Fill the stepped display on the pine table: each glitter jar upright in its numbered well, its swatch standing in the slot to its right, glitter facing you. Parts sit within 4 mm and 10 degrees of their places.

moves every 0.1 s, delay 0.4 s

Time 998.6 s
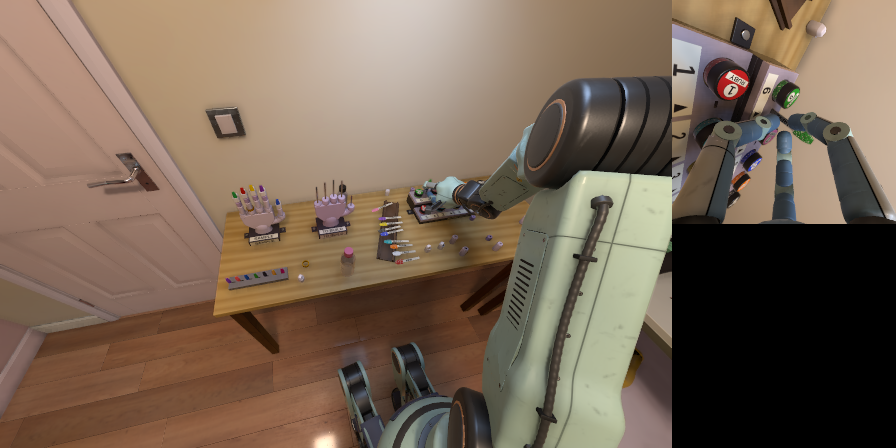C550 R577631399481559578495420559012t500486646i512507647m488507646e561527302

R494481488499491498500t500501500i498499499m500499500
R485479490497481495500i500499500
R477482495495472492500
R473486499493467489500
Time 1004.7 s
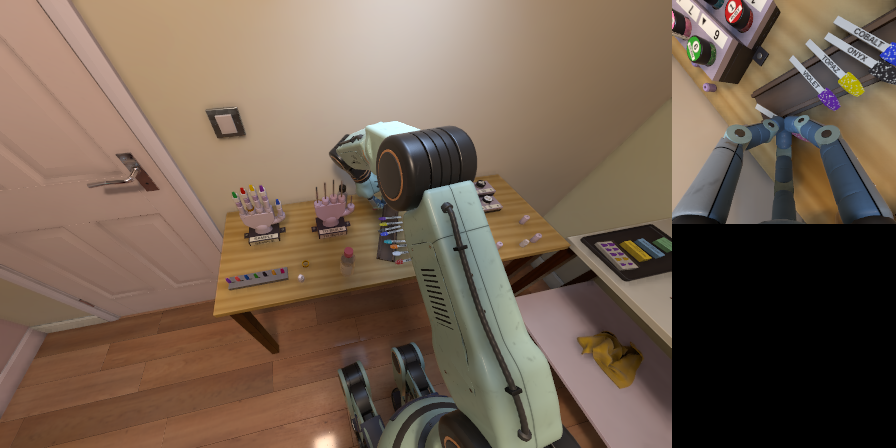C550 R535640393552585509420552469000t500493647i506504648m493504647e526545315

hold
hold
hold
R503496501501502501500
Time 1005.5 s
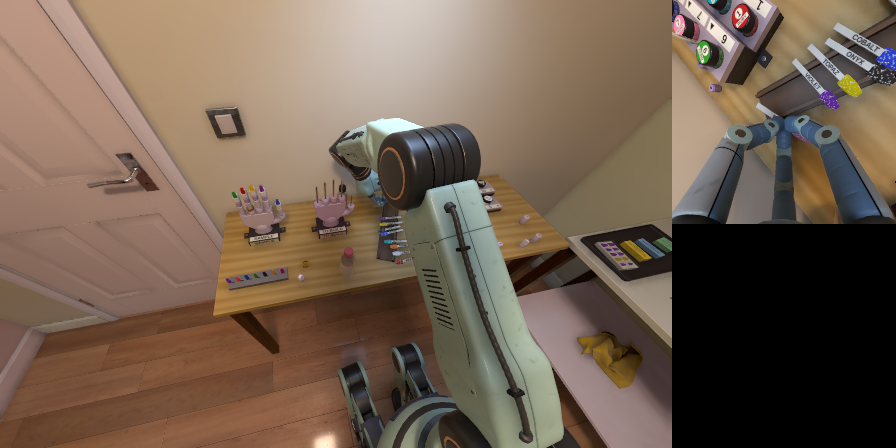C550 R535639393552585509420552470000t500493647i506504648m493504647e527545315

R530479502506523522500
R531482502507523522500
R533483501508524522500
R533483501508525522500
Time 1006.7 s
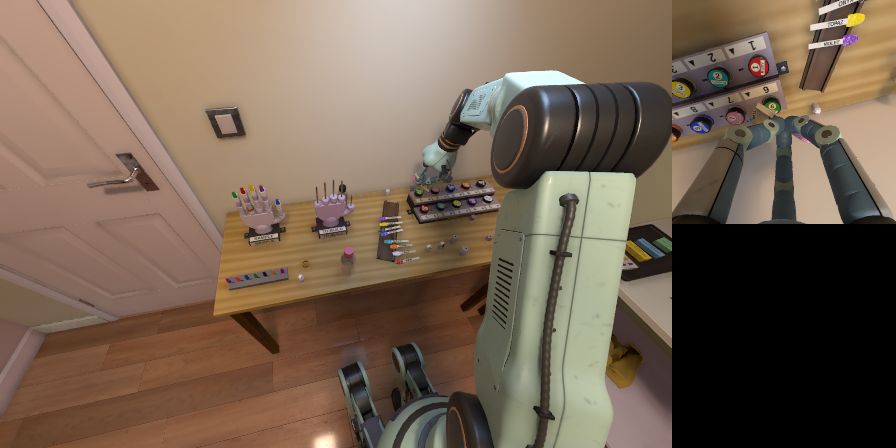C550 R570617398481595524425470559000t500493647i506504648m493504647e560528304

R525522511506524519500
R514521509503517514500
R506516506502509508500
R501508503501503503500
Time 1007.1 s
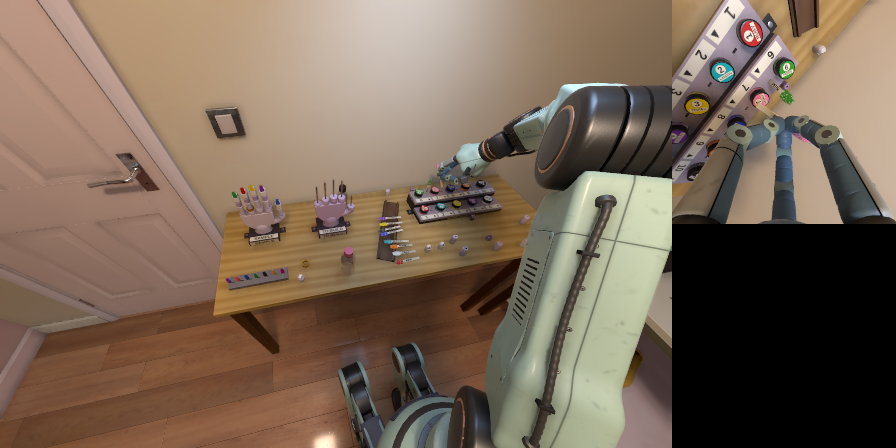C550 R587617403466579551476440576000t500493647i506504648m493504647e570531304

Rt500503498
R499500500500500500500i495498497
hold
R500500500t500504498
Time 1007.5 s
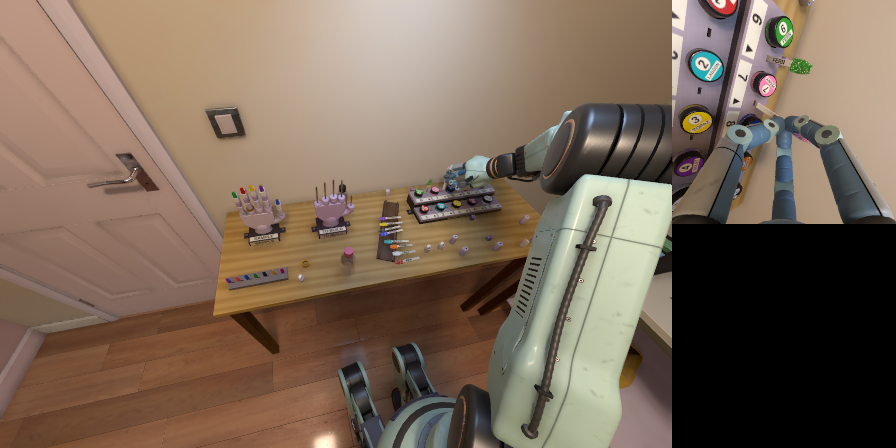C550 R593625407465570562503435576000t500493647i506504648m493504647e574535307

hold
hold
hold
R500504501500499499500i494497497
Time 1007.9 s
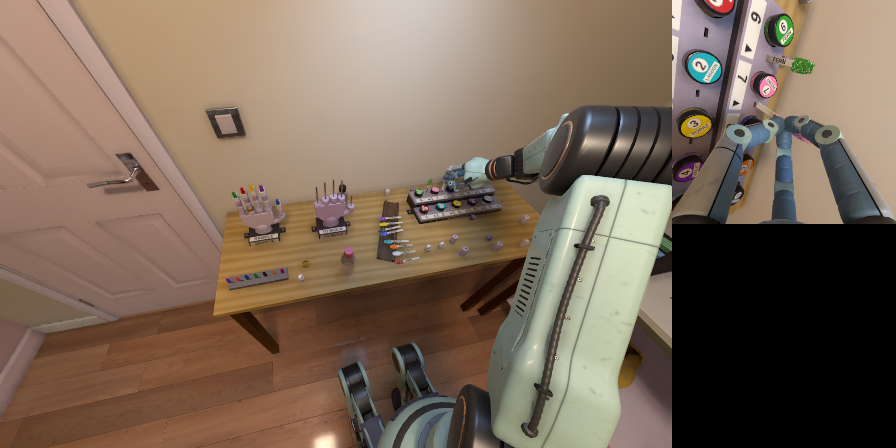C550 R593625407465570562504435576000t500493647i507504647m493504647e574535307

R501507502501499498500
R501507503501499498500
R501504503
R501503503
R501503503
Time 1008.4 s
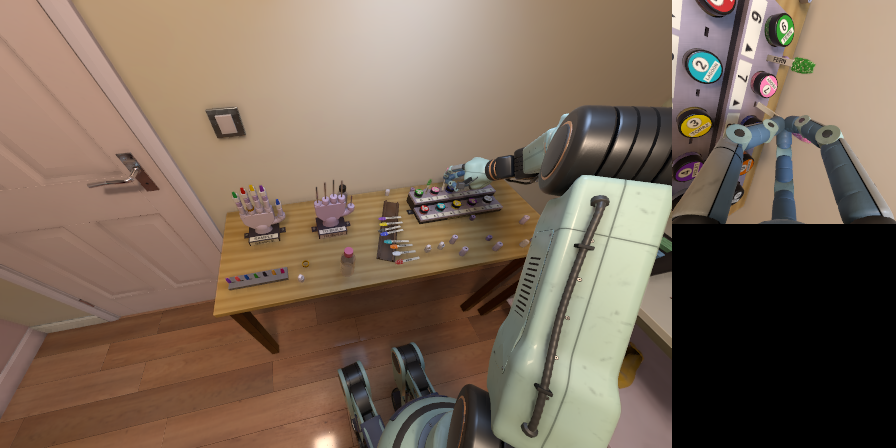C550 R593626407465571561502435576000t500493647i507504647m493504647e574536307

R501502502
R501502501501500500500
R500502498507501500500
R500502495512503499500
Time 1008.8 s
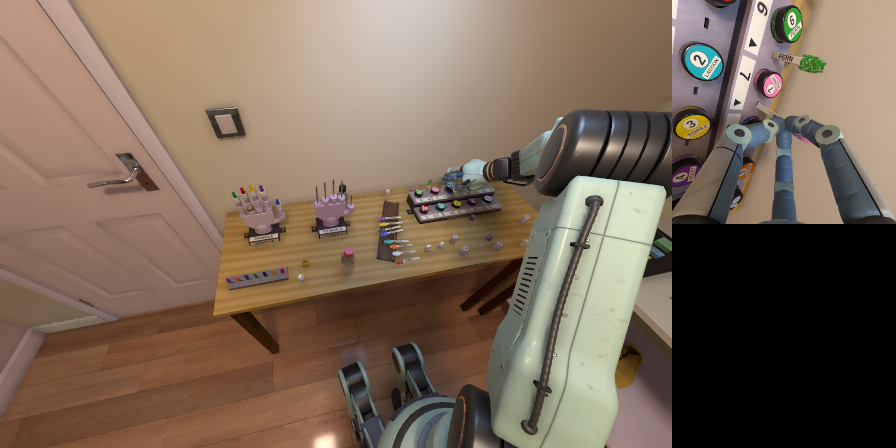C550 R593628408465571562501434575000t500493647i507504647m493504647e575537308

R499501492513503496500
R498501491512502493500
R497502490508501491500
R496502490504501489500
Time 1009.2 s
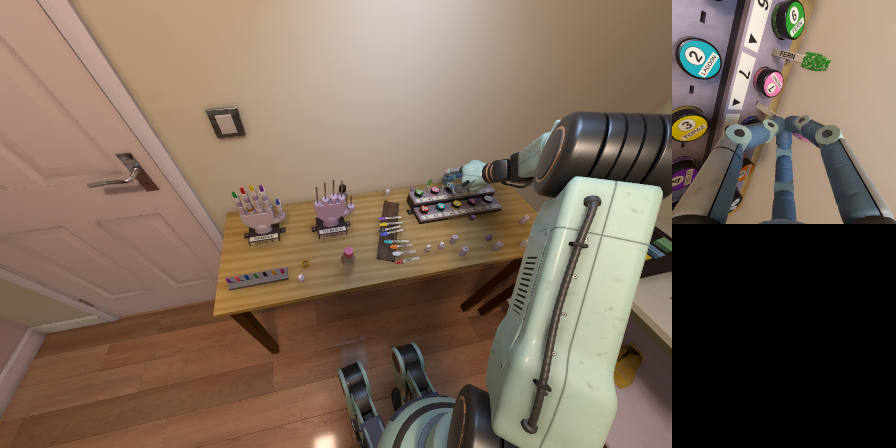C550 R593629408466566567502429571000t500493647i507504647m493504647e574536307

R496504493502500490500
R496505495501500492500m506496497
R498505497501500495500
R499504497
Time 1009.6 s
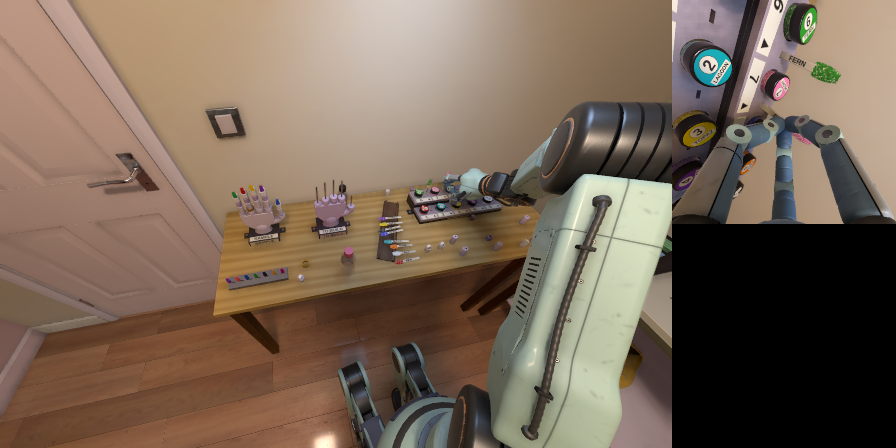C550 R593629405475559577495420560000t500493647i507504647m493504647e571532305

hold
hold
hold
hold
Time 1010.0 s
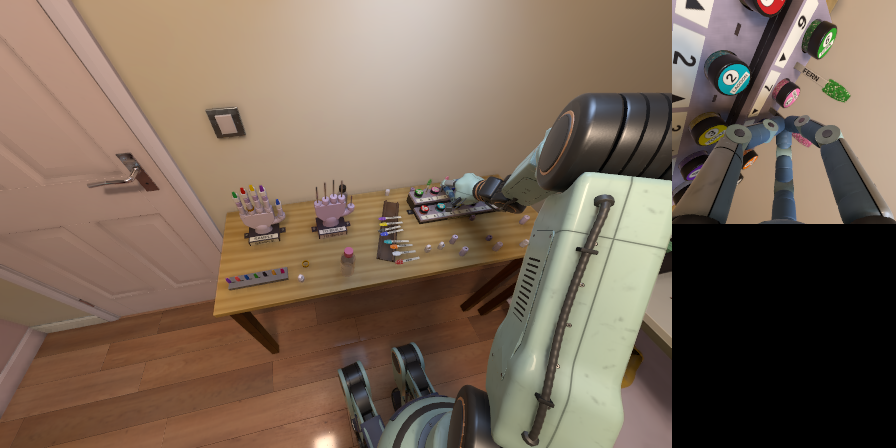C550 R592631403481559578487419558000t500493647i507504647m493504648e569531304

hold
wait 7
Rt500503498m506497497
Rt500499499i498499498m502499498
Rt500494499i504502499m497502499
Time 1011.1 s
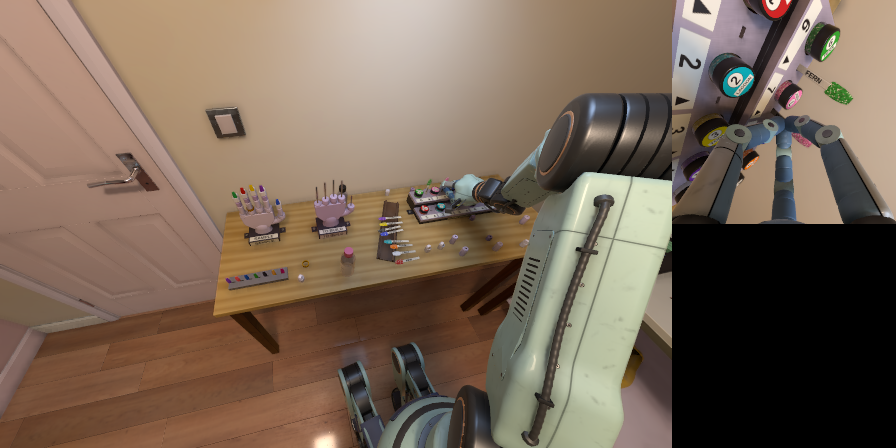C550 R592631402481559578487419558000t500493647i507504648m493504648e569531304

Rt500492499i506504499m495503499
Rt500494500
hold
R500499499
R501496496i501500500m499501500
R500492492500499499500
